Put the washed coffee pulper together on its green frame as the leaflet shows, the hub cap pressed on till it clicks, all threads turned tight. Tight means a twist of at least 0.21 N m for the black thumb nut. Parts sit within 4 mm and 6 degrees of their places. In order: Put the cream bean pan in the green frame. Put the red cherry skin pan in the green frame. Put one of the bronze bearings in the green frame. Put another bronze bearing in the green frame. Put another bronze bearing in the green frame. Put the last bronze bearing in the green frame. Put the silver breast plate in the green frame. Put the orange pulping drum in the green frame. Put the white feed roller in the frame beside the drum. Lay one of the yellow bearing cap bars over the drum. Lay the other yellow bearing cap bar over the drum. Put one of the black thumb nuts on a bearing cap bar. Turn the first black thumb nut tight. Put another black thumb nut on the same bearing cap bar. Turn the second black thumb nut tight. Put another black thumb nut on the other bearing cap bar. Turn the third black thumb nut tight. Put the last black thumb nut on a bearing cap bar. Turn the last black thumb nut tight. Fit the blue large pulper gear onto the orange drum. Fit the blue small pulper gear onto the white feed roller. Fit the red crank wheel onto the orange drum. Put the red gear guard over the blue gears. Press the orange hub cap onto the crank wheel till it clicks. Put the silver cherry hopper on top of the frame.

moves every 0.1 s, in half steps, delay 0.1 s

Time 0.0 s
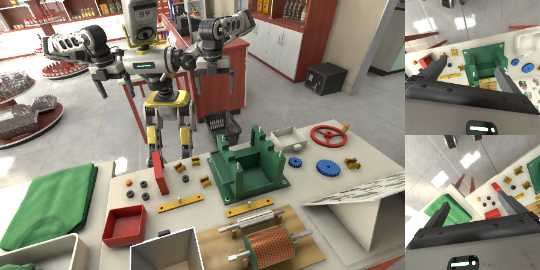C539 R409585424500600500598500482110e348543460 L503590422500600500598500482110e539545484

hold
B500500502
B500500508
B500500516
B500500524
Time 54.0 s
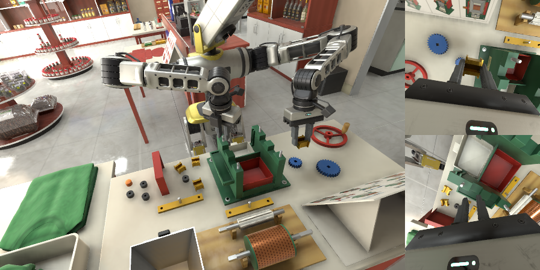C539 R505612382502599511583504445019e433548388 L570622377504598480401500484035e619560438

R446530538506464498500 L415498494500490500500
R446546538506464498500 L437502495501494502500
R447564537506466498500 L463504498499496503500
R451578534505468497500e460540505 L484502498
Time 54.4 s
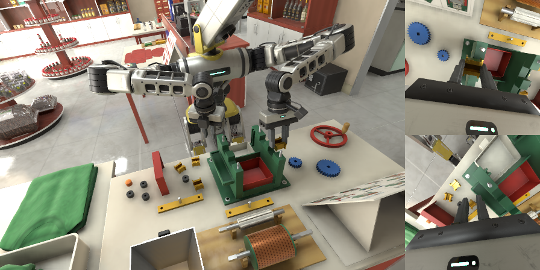C539 R493618391501599515595503470019e421554390 L551622375505598480403501477035e608556426

R454586532505470497500
R456590528503472498500
R460592526503474498500
R463588527503476498500 L500498500
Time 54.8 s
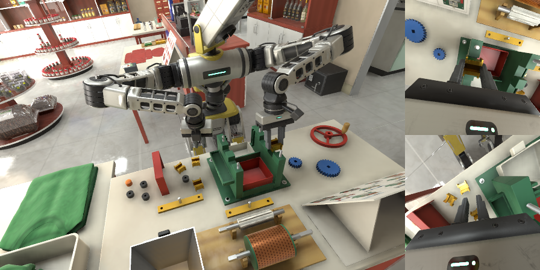C539 R481640399499598519600501496019e412567390 L549622375505598480403499476035e607556425

R468574524503480498500e491534501
R477554515502484499500
R487532509500490500500
R493514504
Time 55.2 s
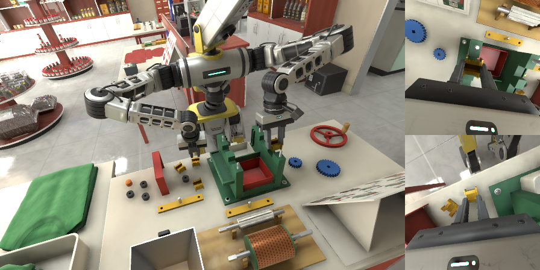C539 R475653403498598520600500510019e410572390 L549622375505598480403500476035e607556425

hold
hold
hold
L501500502503500505500
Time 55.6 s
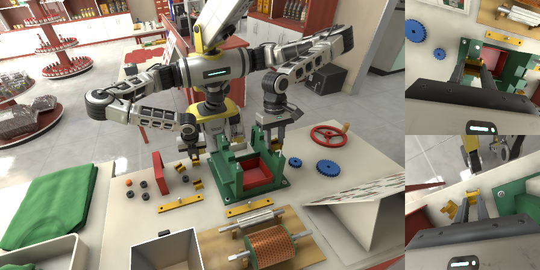C539 R475655403497598520599500511019e410573390 L549622375505598480403500476035e607556425

L503502501507500514500
L504504499509500518500
L503508501
L498506501
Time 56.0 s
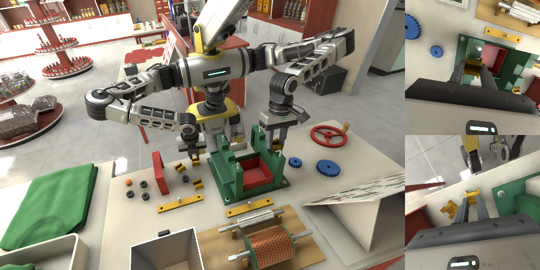C539 R475655403497598520599500511019e410573390 L550623375495599485403492476035e610558426

L496504498500500500500
L497502495499500498500
L498506497496500493500
L499508498495500489500
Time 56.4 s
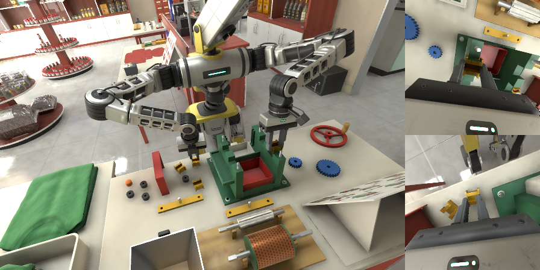C539 R475655403497598520599500511019e410573390 L549624375497599484403493476035e609559425

L500508500495500489500
L500508500495500489500
L501510502
L501510502
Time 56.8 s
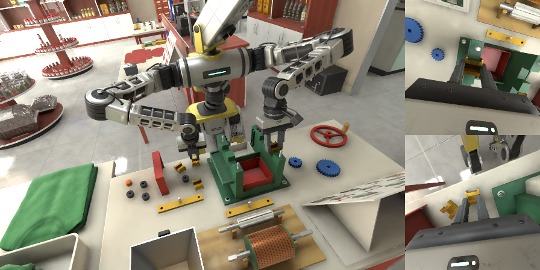C539 R475655403497598520599500511019e410573390 L549626375505598480403500476035e607558424

L501512502
L501510502
L500510500
L500510500
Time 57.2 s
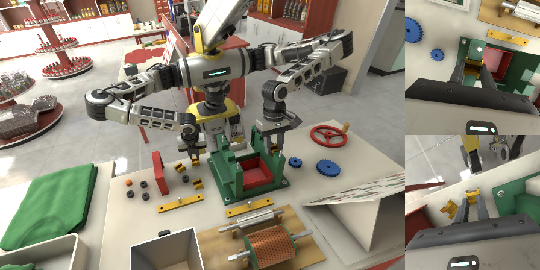C539 R475655403497598520599500511019e410573390 L550629375505598480403500476035e607559423

L500508500
hold
L498502501500500500500
hold
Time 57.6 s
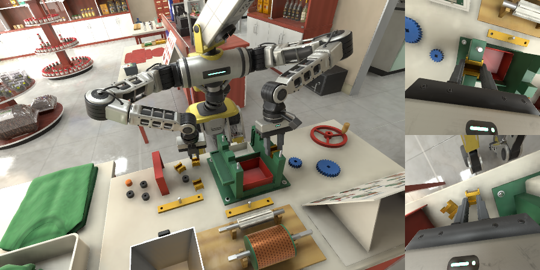C539 R475655403497598520599500511019e410573390 L550630375505598480403500476035e607559423

R500500500500500500538
hold
hold
hold
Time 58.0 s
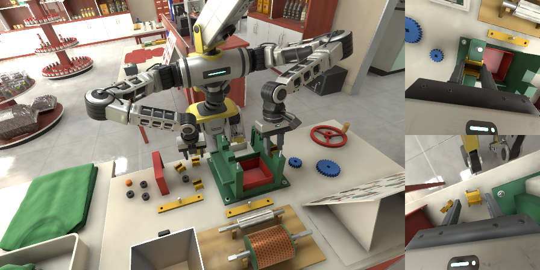C539 R475655403497598520599500511057e410573390 L549630375505598480403500476035e607559423

hold
R500508500
R502520499
R502528499
R502530499
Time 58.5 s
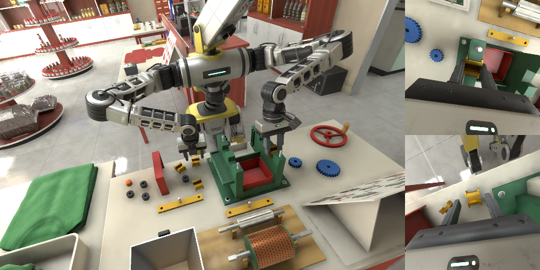C539 R475657403497598520599500511057e410574390 L549630375505598480403500476035e607559423

R500526500
R500522500
R500514500
hold
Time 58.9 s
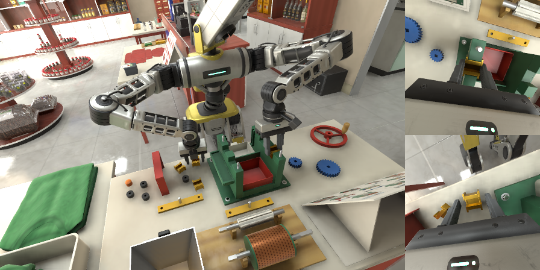C539 R475663403497598520599500511057e412577388 L549630375505598480403500476035e607559423

hold
hold
L500500500
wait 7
R500500500502500499460 L500500500500500500515
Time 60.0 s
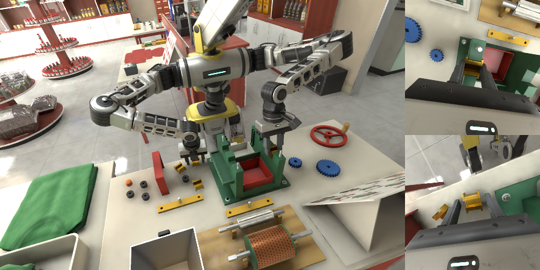C539 R475664403497598520599500511057e412578388 L549630375505598480403500476035e607559423

R500500500502500499460
R500500500500500500461
hold
hold
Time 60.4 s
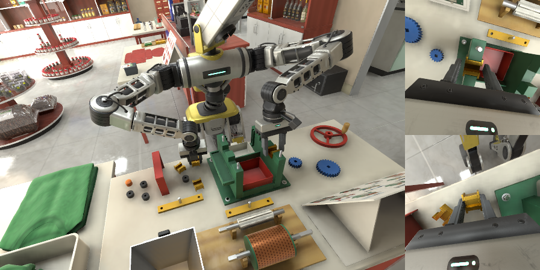C539 R475664403498598521599500511035e411578389 L549630375505598480403500476050e607559423

R500486500 L499486503
R502466499 L500470507
R509440492 L508464516
R516422485500498500500 L520468520
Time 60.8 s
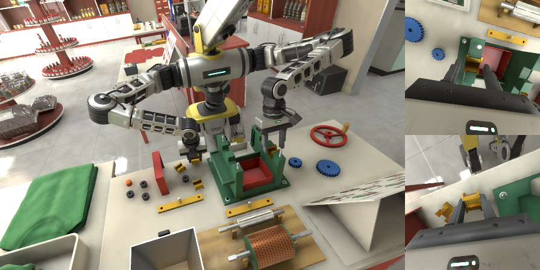C539 R476656402498598521599500511035e410574390 L550625377505598480403500476050e608557425

R522412479 L542474528
R524410475501498502500e513450501 L561478539
R527412473501496502500 L574480547
R531414470500496500500 L580480550
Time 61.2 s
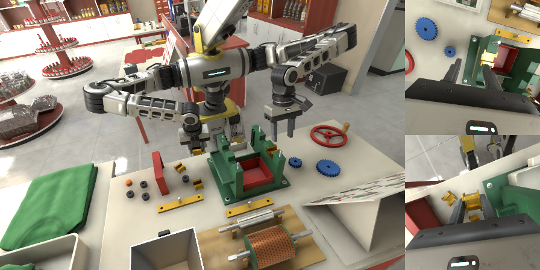C539 R481637397497598521599500513035e413564390 L562619385505598480403500476050e618558438

R536418464500496500500 L583480551
R542426458500496500500 L580480550e544518593
R550448453500494500500 L582480552
R554470448500494500500 L583478551
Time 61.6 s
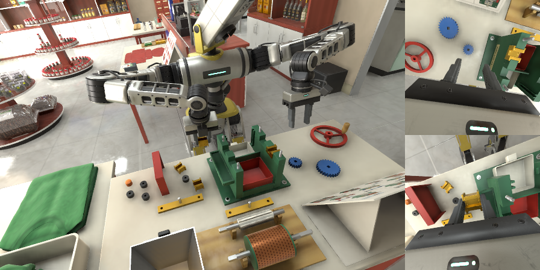C539 R490621388496598521599500517035e421558388 L580615396505598480403500476050e629563459

R562490441500494500500e568494477 L581480547
R566502433499494498500 L576482546
R564508434499494498500 L560484537
R562508438499494498500 L541488526
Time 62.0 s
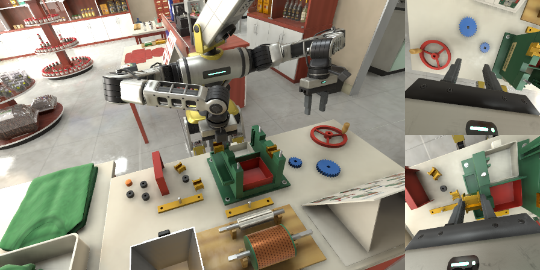C539 R502620376496598521598500521035e433558384 L595611405504598480403499476050e632570473

R549508451498494501500 L522494512
R535506465498496501500
R518504481 L501500502
hold
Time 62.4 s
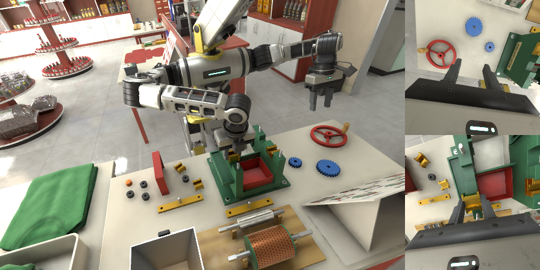C539 R512622366495598521597500524035e448562381 L599610408505598480403500476050e632574479

L500500500
hold
R499500498
R499502498507500493500
R498504501516500487500
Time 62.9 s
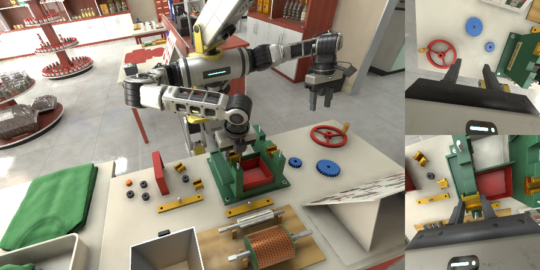C539 R512622366495598521597499524035e447563381 L599610408505598480403500476050e632574479

R497506502514500488500
R498508501507500496500
R503506501
R505502497
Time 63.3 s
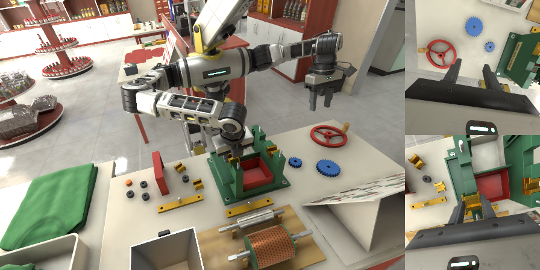C539 R512623366502596529597491524035e445565380 L599610408505598480403500476050e632574479

R505504497497500502500
R503508498492500505500
R503514498490500507500
R501510497490500507500
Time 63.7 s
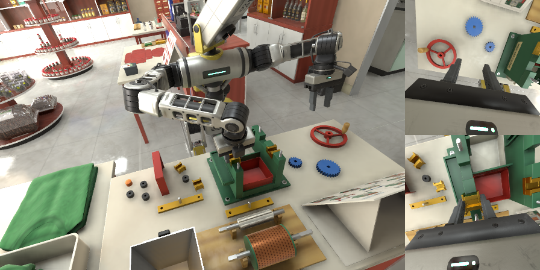C539 R513624366500596526597494524035e447565380 L599610408505598480403500476050e632574479

R499510498490500507500
R499510498e508490502
R500510500
R500510500
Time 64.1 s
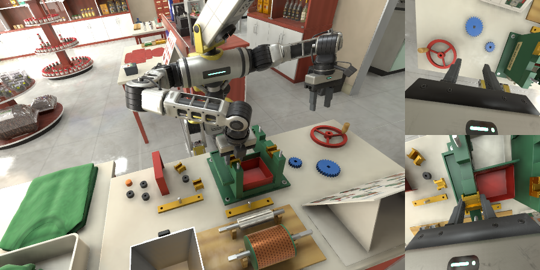C539 R513627366495598521597500525035e449564380 L599610408505598480403500476050e632574479

R499510498
R500510500
R500510500
hold
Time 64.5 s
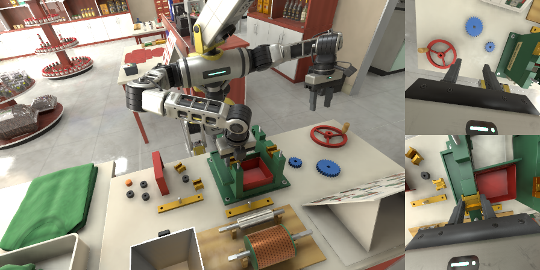C539 R513629366495598521597499525035e448565380 L599610408505598480403500476050e632574479

hold
R500500500
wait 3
R500500500500500500521
hold
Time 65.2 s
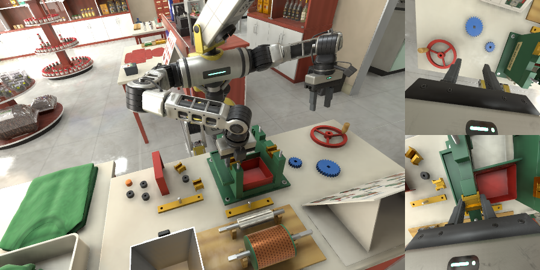C539 R513630366495598521597500525035e449565380 L599610408505598480403500476050e632574479

hold
hold
R500498500
R501484497
R498470494
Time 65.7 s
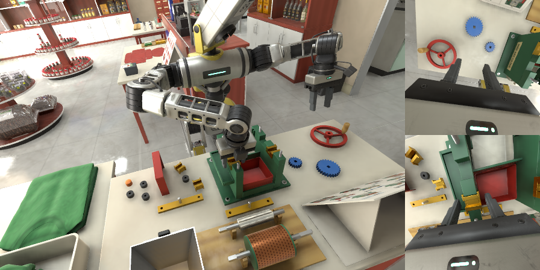C539 R513629366495598521597500524056e449564380 L599610408505598480403500476050e632574479

R488464496
R471466500500498500500
R443472508500496500500
R421480514500496500500
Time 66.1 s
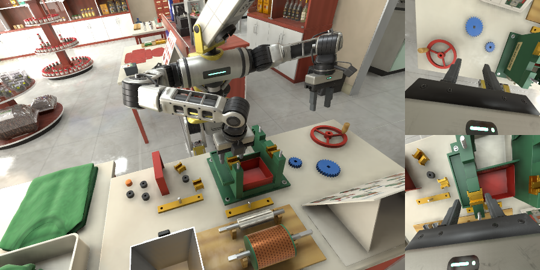C539 R508622366495598520597499526056e442561381 L599610408505598480403500476050e632574479

R419490515500496500500
R429504515500496500500e433496518
R439534513501496502500e445508514
R447564511501496502500e455526508
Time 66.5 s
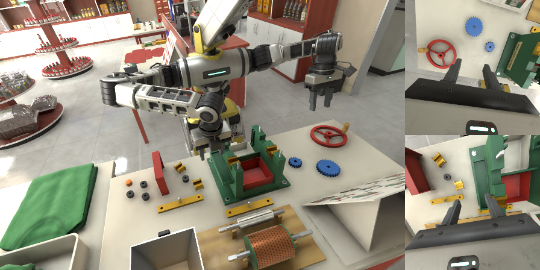C539 R493620369495598520596499528056e429560384 L599610408505598480403500476050e632574479

R455588508e466536503
R461596506500498500500
R468596506
R473592506500498500500
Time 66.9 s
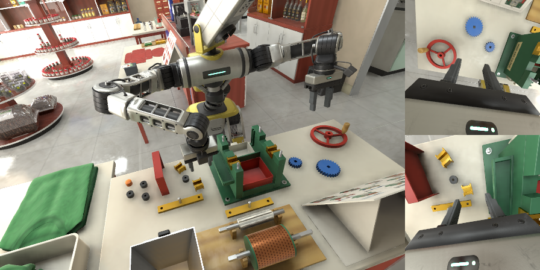C539 R482640371494598520595500530056e420570385 L599610408505598480403500476050e632574479

R479574504
R485552503
R494526502
R498508501
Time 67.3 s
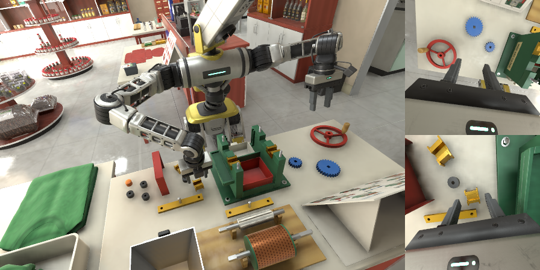C539 R478654372494598520595500531056e418575385 L599610408505598480403500476050e632574479

hold
hold
R500512500
R500524500
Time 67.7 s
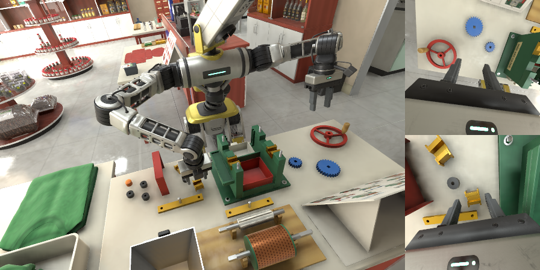C539 R478655372494598520595500531056e418576385 L599610408505598480403500476050e632574479

R500530500498498501500
R500528500
R500524500500500500500
R500518500
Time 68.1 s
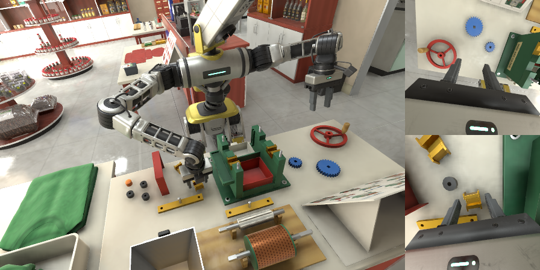C539 R478662372493598520595500532056e420579384 L599610408505598480403500476050e632574479

R500510500
hold
hold
R500500500500500500460
R500500500500500500460
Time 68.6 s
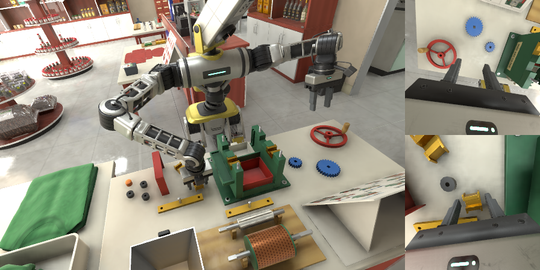C539 R478664372493598520595500532056e420580384 L599610408505598480403500476050e632574479

R500500500500500500460
R500500500500500500490
R500496500500500500490
R500480500500500500490e498486501
R503460501e495474503
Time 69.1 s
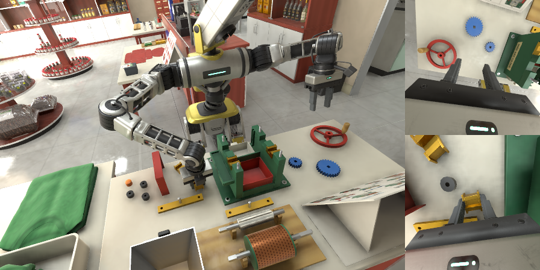C539 R478664372493598520595500532035e420580384 L599610408505598480403500476050e632574479

R511436502e499466503
R519416504e502460503
R527406509500502500500e507456503
R529406512e511456502
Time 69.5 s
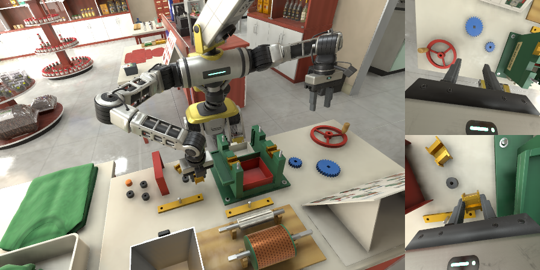C539 R480650372494598519595500532035e419573385 L599610408505598480403500476050e632574479

R534408511500502500500e516458502
R541412512500504500500e528460499
R553426516e537466495
R562442519501504502500e549470492
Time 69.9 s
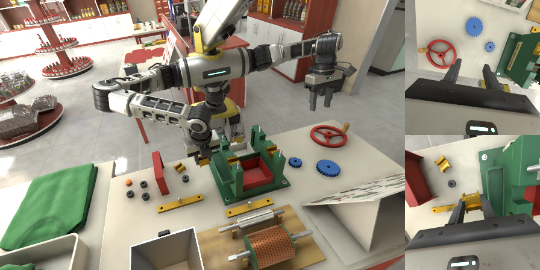C539 R489628375494598519596500529035e425562385 L599610408505598480403500476050e632574479

R572464522501506502500e562478488
R579482525502506499500e566486488
R565496520
R542502513499502498500
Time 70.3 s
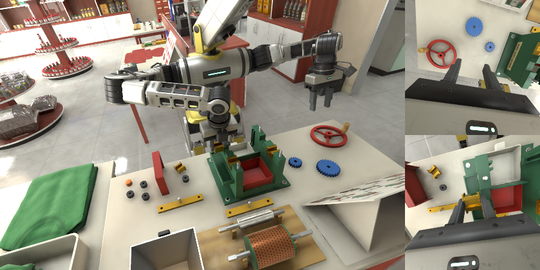C539 R503621380494598520597501526035e436558383 L599610408505598480403500476050e632574479

R522504507
hold
hold
hold
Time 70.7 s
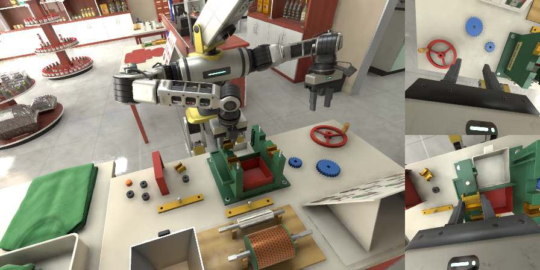C539 R509622382495598520597500525035e441558382 L599610408505598480403500476050e632574479

R498500501505500497500
R497502502513502491500
R496504501517502489500
R497508499512500492500
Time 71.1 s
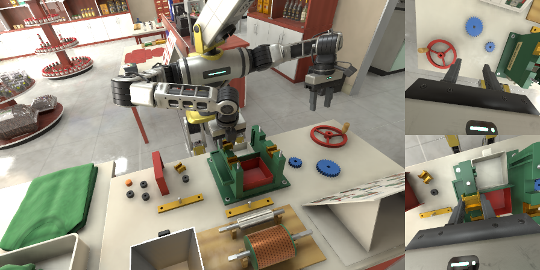C539 R508622382499597526597494524035e439560382 L599610408505598480403500476050e632574479

R500508500
R505504497
R507502496498500501500
R503506498493500504500
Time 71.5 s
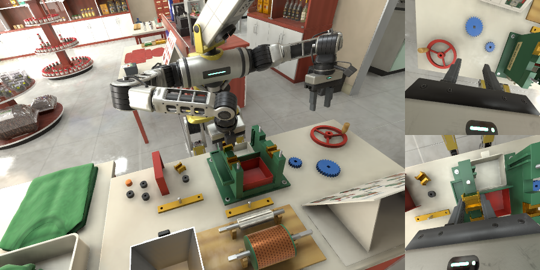C539 R509624382501596529597491524035e438563381 L599610408505598480403500476050e632574479

R502508499488500508500
R500510500488500508500
R500510500490500507500
R500510500493500504500
